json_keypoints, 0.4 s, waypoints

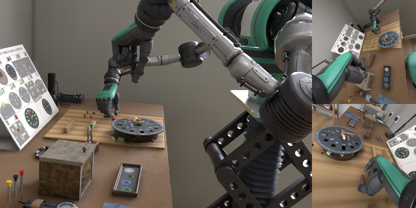R 481 -247 804, -23 10 -97, 35 94 1, 13, tips 17 27 107, 18 67 107, 6 43 74, -10 40 66, -22 39 60. L 402 234 1062, 0 0 -100, -57 82 0, 0, tips 14 -41 123, 18 -52 126, 6 -44 68, -10 -42 60, -21 -40 54. Base. Camera 386 1011 1206, -5 -97 -26, -99 3 10
{"right": {"points": [508.7, -258.9, 919.8, 474.9, -262.5, 803.5, 486.5, -231.3, 804.0], "thumb": [17.1, 26.7, 106.7], "index": [17.5, 66.8, 107.4], "middle": [6.5, 43.3, 73.9], "ring": [-9.9, 39.8, 65.9], "little": [-21.7, 38.6, 59.7]}, "left": {"points": [402.6, 233.8, 1181.9, 396.4, 241.9, 1061.9, 407.8, 225.5, 1061.8], "thumb": [14.0, -40.7, 122.6], "index": [17.8, -51.6, 125.7], "middle": [6.3, -43.7, 68.3], "ring": [-10.1, -41.7, 60.3], "little": [-21.1, -40.2, 54.4]}, "base": [0.0, 0.0, 0.000]}

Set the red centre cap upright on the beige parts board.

{"right": {"points": [513.2, -262.0, 909.0, 475.9, -264.9, 793.7, 487.7, -233.3, 794.1], "thumb": [17.1, 26.9, 106.7], "middle": [6.5, 43.5, 73.5], "ring": [-9.9, 39.8, 66.0], "little": [-21.5, 38.7, 59.8]}, "left": {"points": [402.6, 233.9, 1181.8, 396.4, 242.0, 1061.8, 407.8, 225.6, 1061.8], "thumb": [15.0, -43.5, 121.7], "index": [18.5, -49.1, 125.5], "middle": [6.3, -43.7, 67.5], "ring": [-10.2, -41.7, 60.2], "little": [-21.1, -40.0, 54.0]}, "base": [0.0, -0.1, 0.000]}
